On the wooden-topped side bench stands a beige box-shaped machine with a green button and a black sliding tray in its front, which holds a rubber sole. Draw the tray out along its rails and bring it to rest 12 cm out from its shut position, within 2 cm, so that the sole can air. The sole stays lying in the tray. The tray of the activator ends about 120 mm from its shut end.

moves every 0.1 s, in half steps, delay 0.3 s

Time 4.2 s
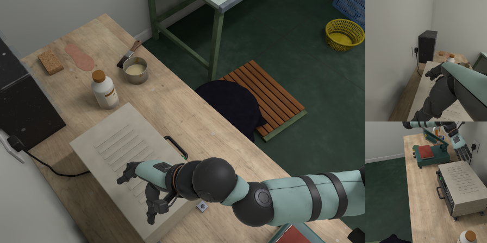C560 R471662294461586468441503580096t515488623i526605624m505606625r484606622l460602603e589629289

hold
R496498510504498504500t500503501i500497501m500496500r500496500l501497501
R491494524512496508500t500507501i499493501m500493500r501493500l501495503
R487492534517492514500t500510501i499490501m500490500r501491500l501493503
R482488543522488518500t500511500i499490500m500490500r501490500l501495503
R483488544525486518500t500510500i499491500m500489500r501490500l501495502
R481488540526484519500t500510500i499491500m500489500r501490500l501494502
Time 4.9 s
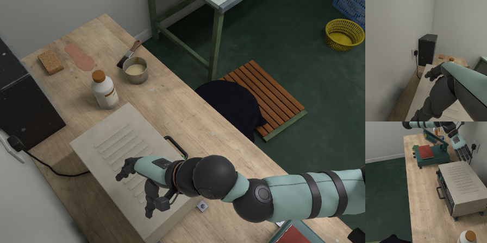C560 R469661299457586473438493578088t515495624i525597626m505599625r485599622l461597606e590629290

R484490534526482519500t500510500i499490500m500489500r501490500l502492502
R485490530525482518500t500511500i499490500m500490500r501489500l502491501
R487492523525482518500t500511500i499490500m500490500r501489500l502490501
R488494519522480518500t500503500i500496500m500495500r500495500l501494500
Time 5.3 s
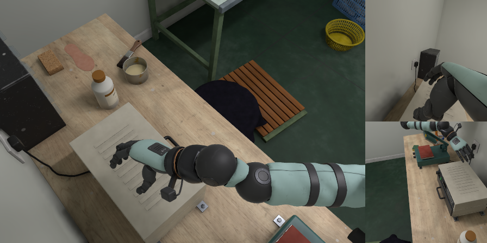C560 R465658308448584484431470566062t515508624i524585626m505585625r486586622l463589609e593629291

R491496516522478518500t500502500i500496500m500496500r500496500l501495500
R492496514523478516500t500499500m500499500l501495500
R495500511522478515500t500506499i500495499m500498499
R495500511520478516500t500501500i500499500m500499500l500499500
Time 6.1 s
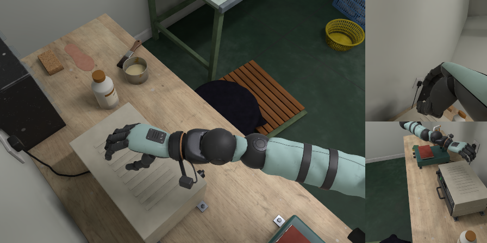C560 R461656315432573491428436526040t515518624i523574626m505574625r487574622l466575609e594629292

R503502503507490507500
Rl500501500
hold
hold
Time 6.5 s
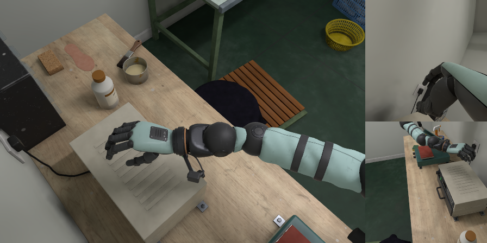C560 R461656317427568491432428511040t515520624i523574625m505574625r487574622l466575609e591629294

hold
B501495503
B503487507
B505478512
B506471516
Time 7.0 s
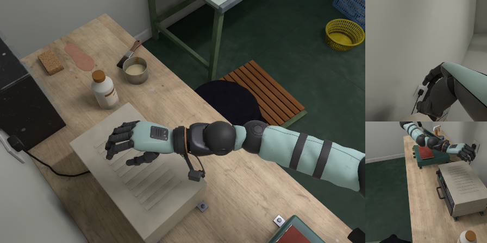C560 R461656316427567490432428511040t515520624i523574625m505574625r487574622l466575609e592629294

R501500501 B508463521
B510456525
B511450528
B512445530
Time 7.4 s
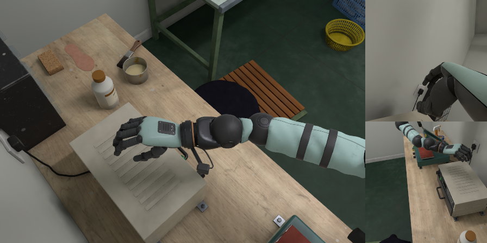C560 R467656320427568487431428507040t515520624i523574625m505574625r487574622l466575609e599629304

B514441533
B515437536
B515435537
B516434537
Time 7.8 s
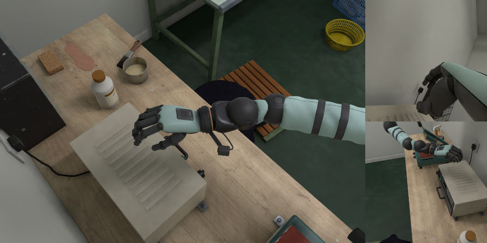C560 R479656329429568480431428501040t515520624i523574625m505574625r487574622l466575609e611629325

B516433537
B516434537
B515436537
B514439535
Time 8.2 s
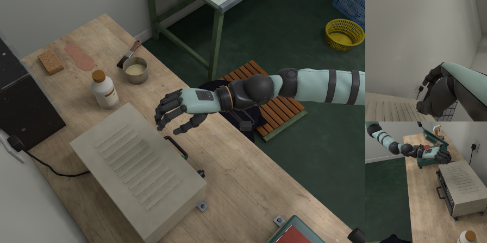C560 R492656340432568472431428493040t515520624i523574625m505574625r487574622l466575609e624629351

B513442532
B513447530
B511453527
B509459523
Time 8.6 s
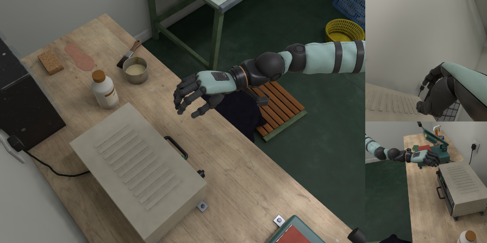C560 R503656352435568465432428486040t515520624i523574625m505574625r487574622l466575609e633629377

B507466519
B506474515
B504482510
B502490505
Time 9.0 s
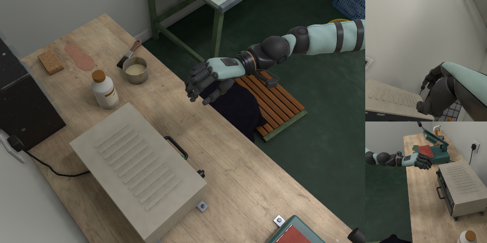C560 R510656361438568460434428481040t515520624i523574625m505574625r487574622l466575609e637629395

hold
hold
hold
R500506500
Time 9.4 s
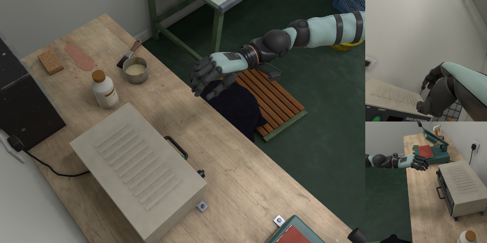C560 R511656363439568459434428479040t515520624i523574625m505574625r487574622l466575609e638629401

R500516500e500516500
R500526500e500530500
R500536500e500538500
R500544500e500540500
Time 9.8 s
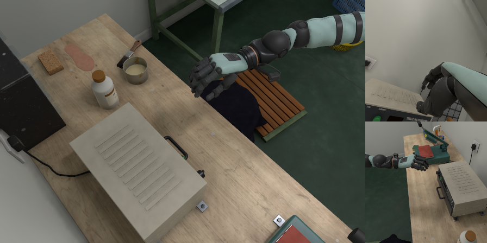C560 R511658363439568459434428479040t515520624i523574625m505574625r487574622l466575609e638630400

R500550500e500542500
R500548500e500542500
R500544500e500542500
R500542500e500542500
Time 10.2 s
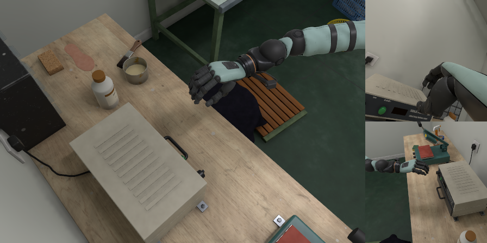C560 R511668363439568459434428479040t515520624i523574625m505574625r487574622l466575609e638639400

R500540500e500542500
R500540500e500542500
R500542500e500542500
R500542500e500542500
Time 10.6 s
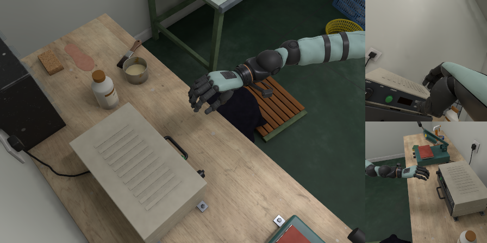C560 R511677363439568459434428479040t515520624i523574625m505574625r487574622l466575609e638649400

R500542500e500542500
R500542500e500542500
R500540500e500542500
R500542500e500542500
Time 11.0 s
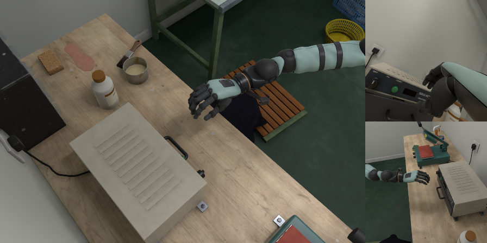C560 R511687363439568459434428479040t515520624i523574625m505574625r487574622l466575609e638658400

R500542500e500542500
R500542500e500542500
R500538500e500542500
R500530500e503542500
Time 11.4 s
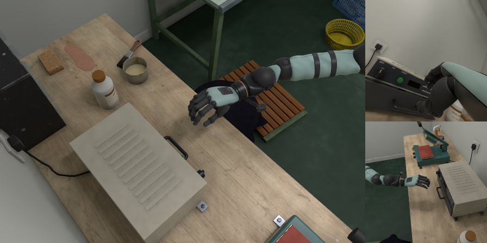C560 R511696363439568459434428479040t515520624i523574625m505574625r487574622l466575609e638667400

R500518500e503530500
hold
R500502500
hold
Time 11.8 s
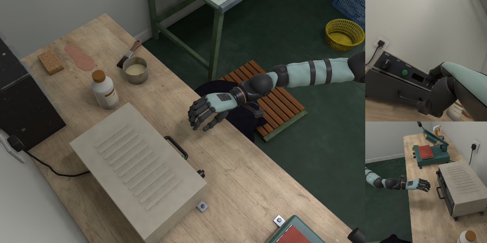C560 R511703363439568459434428479040t515520624i523574625m505574625r487574622l466575609e638676400

hold
hold
R497500500503492503500
R491502497506482508500t500502500i500498500m500498500r500498500l500498500
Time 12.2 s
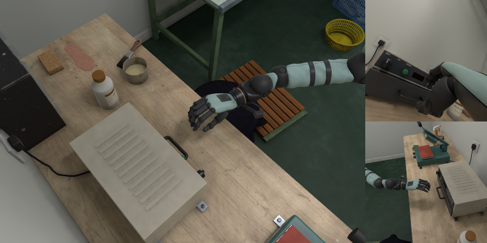C560 R511703363439568459434428479040t515520624i523574625m505574625r487574622l466575609e638676400

R478510491509476511500t500505500i500495500m500495500r500495500l501495500
R473524482510472512500
R464534474507476512500i500498500m500499500l501497500
R457544467506482508500t500510498i500494499m500497499
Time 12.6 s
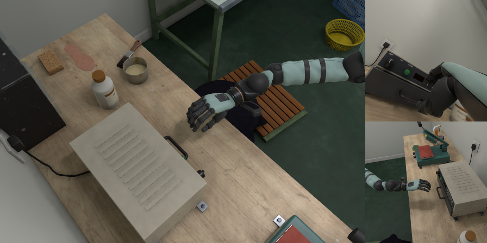C560 R509704362440566455441426469035t515521624i523572625m505572625r487572622l466573609e631675402

R456546465504488504500t499500500i500499500m500499500
R461540469t500505499i500496499m500497499r500497500l501496500
R474534475t500498501i500500501m500499500r500498500l500498500
R482524484t500502501i500496501m500496501r500495500l501496500
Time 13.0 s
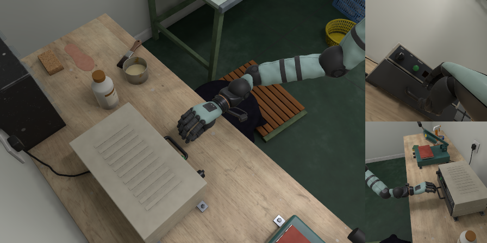C560 R500712355442564450452423458024t515529623i522567625m505568625r487570622l467570609e611669403

R490514490t500502501i500496500r500495500l501495500
R496506496t500504500i499493499m500495500r500495500l501495500
Rt500505500i499494500m500494500r500495500l501495500
Rt500505500m500494500r500495500l501495500
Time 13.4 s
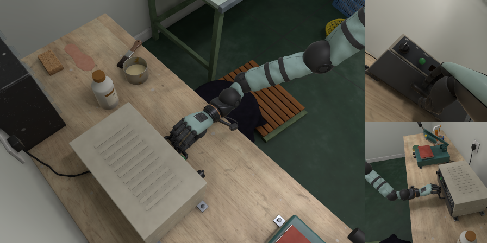C560 R496717351442564449452423458020t515529625i522564626m505565626r488565622l468565609e601665402

Rt500504500i500495500m500495500r500494500l501495500
Rt500505500i500499500m500494500r501494500l501495500
Rt501507498i500495498m500497499r500498499l501494500
Rt502520493i499489496m500495497r500496498
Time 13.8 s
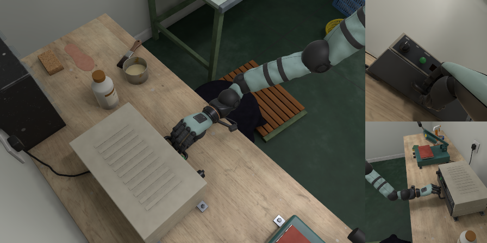C560 R496718351442564450452423457009t515534625i521558626m505559626r488559622l469559609e600665402

Rt504530486i499483493m500492495r500494497
Rt504531485i499482492m500491495r500494498
Rt504531485i498481492m500490495l500499500
R506500505l500499500
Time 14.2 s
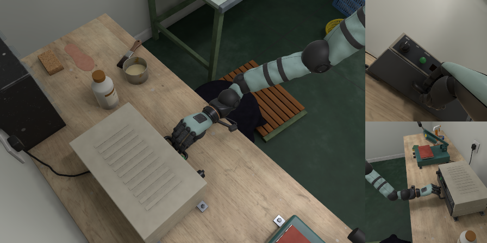C560 R496718351443564450452424457005t515537624i521557625m505558625r488558622l471553609e600665402

R513498512l500499500
R526500522
R536500531501500499500
R545500540503500497500
R550500544
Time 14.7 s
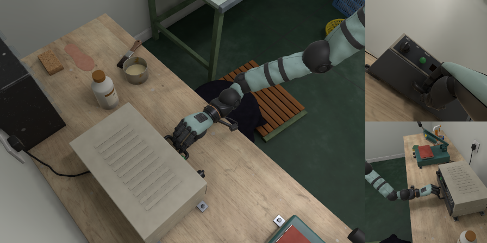C560 R498718352443565450452424457005t515537624i521556626m505557625r488558622l471552609e604667403

R551500545501500496500
R551500545
R545500540501500499500
R536500531501500499500
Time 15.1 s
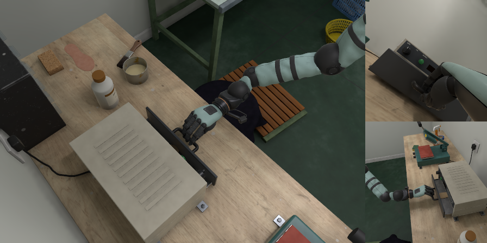C560 R507718361444566451451425456005t514537624i521556626m505557625r488558622l471552609e617672406

R525500520
R517500514500500497500
R510500507
R506500503
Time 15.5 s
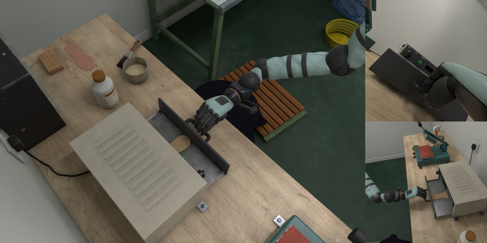C560 R516718369444568452450426455005t514537624i521556626m505557625r488558622l471552609e625674406

hold
hold
Rt504522491i499487495m500493497r500496498
Rt501507498i500496499m500498499r500499500
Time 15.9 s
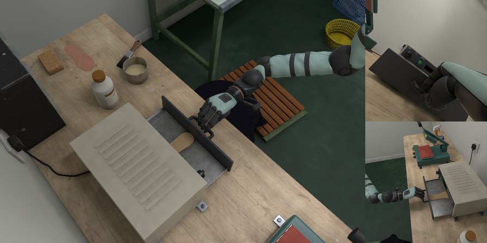C560 R518718370445568452449427455006t514536624i521557626m505558625r488558622l471552609e626674406

Rt500499500i500501500m500501500r500501500
Rl500501500
Ri500501500m500501500r500501500l500502500
Rt500500499r500501500
Rt500497500i500503500m500503500r500503500l499504500
Rt500493500i501507499m500506500r499506500l499504500
Rt501494500l498508500
Rt501497500i500504500m500503500r500502499
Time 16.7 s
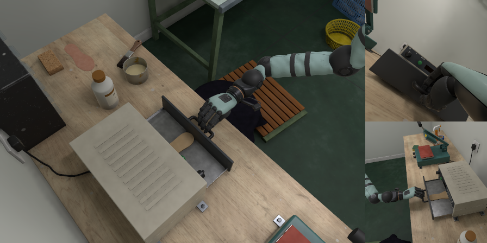C560 R518718370445568451449427455011t514534624i522559626m505560626r488561622l470554609e626674406

Ri500501500l499506500
Rl499505500
R501498501t500499500i500501500m500501500r500502500l499505500
R506492505t500495500i500505500m500505500r500506500l499507500
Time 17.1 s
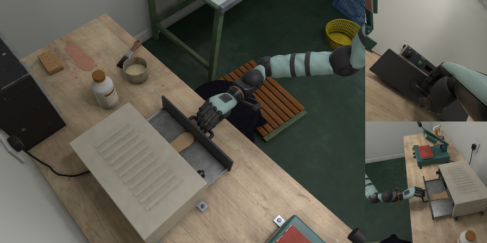C560 R518718370445568451449427455022t515528624i522565625m505565626r488565621l469563609e626674406

R513482512t500492500i501508500m500508500r499509500l498509500
R525468523t500490500i501510500m500510500r499510500l498510500
R538456533t500489500i501511500m500511500r499510500l498510500
R542450537t500491500i501509500m500509500r499508500l498507500
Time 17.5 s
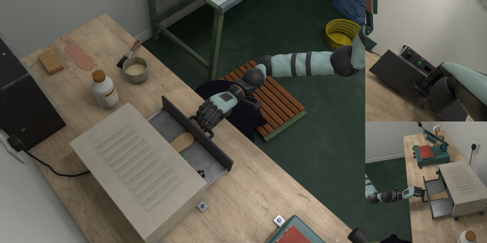C560 R519716372445568452449427455031t515524624i523570625m505570626r487571621l467571610e628674406

R541450535t500494500l499505500
R532460527
R522474518
R509488508
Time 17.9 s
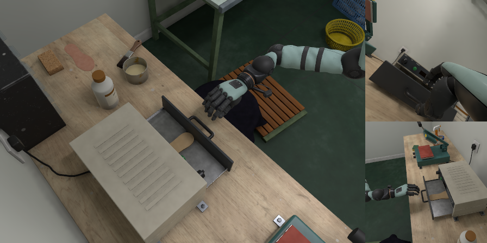C560 R528705379445568452449427455054t515512624i524582625m505582626r486581621l465582610e637676405

hold
R500500500
hold
hold
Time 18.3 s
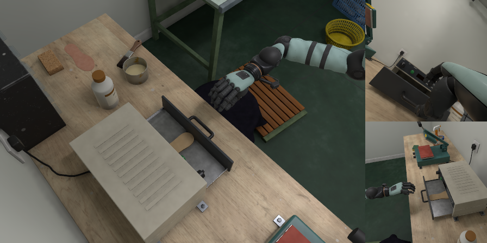C560 R531702382445568452449427455056t515511624i524582625m505582626r486582621l464583610e639676404

hold
hold
hold
hold
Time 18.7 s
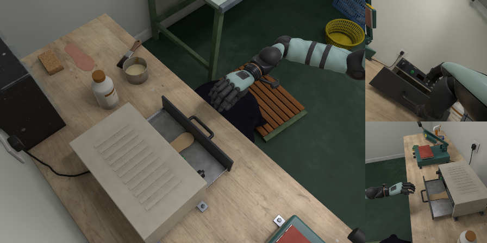C560 R531702382445568451449427455056t515511624i524582625m505582626r486582621l464583610e639676404

hold
hold
hold
hold
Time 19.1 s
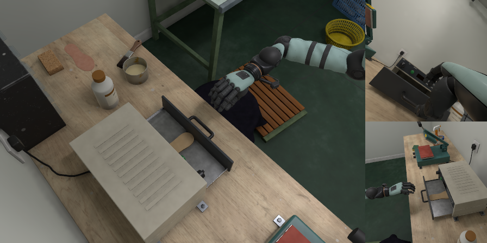C560 R531702382445568451449427455056t515511624i524582625m505582626r486582621l464583610e639676404

done
